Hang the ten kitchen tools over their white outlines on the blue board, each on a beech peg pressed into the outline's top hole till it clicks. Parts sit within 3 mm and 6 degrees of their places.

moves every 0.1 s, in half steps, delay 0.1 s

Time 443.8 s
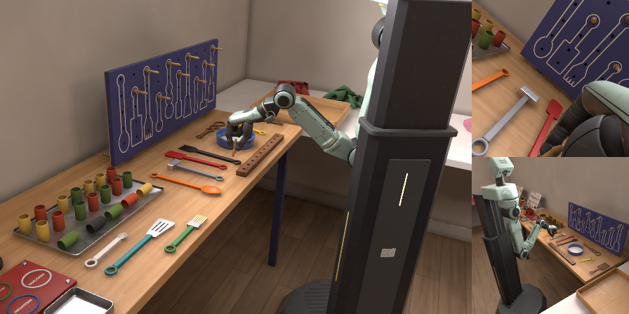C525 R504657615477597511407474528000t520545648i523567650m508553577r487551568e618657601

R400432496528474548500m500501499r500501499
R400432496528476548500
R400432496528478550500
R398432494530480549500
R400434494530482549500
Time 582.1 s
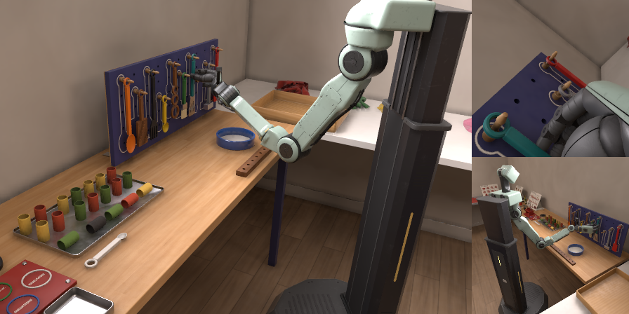C525 R465625719410499545545499590011t520540648i531570650m508569650r487550569e563658612

R502502499503504495500
R500506500501504497500
R500508500t501514496i499493498m500493497r500501500
R500506500t500505499i500498499m500498499r500500501
Rt500499500i500501500m499500500
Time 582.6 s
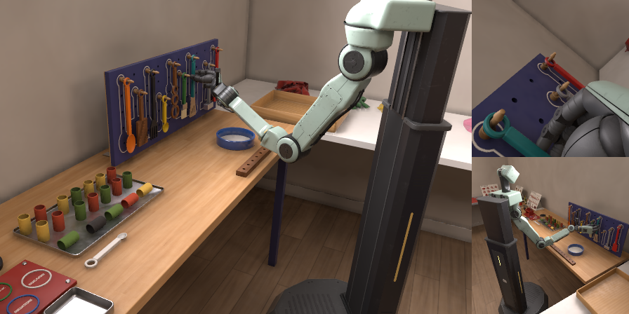C525 R465626719412500547547497588011t520539648i531570650m508569650r487551567e562658612

Rm500501500r500499500
Rt500499500i500501500
Ri500501500m500501500
Rt500498500i500503500m500503500
Rt500493500i500507500m500509500r500499504
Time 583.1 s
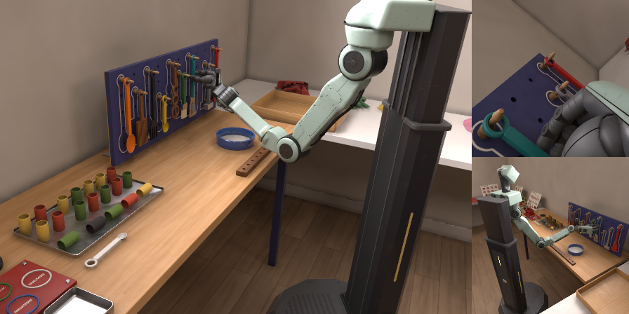C525 R465626720412500547547497588016t520537649i531572650m508571651r487550568e562658612

Ri500507500r500499506
Rt500497500r500500508
Rt500501500m500502499r500499507
Rr500499505
Rr500499503
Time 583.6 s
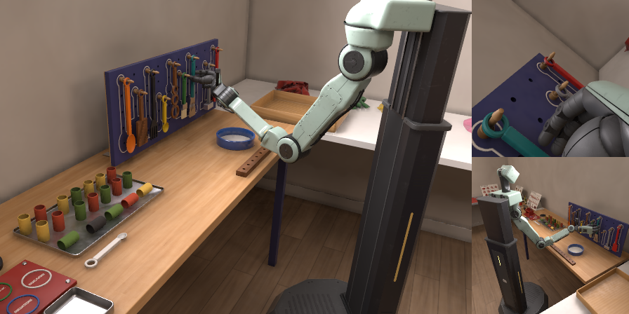C525 R465626720412500547547497588029t520532649i531579650m508580650r487549577e562658612

hold
hold
R516498491
R534498483
R549500470501500497500
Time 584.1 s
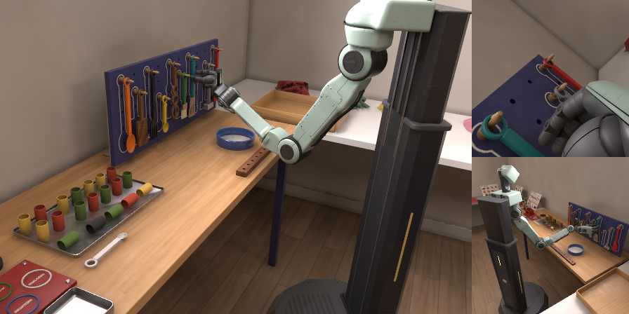C525 R469626718412501547547497588028t520533649i531579650m508580650r487548579e565660610

R551502455500498494500
R525510425502494487500
R493514397504490480500
R474518382505486475500
R464518379507484475500
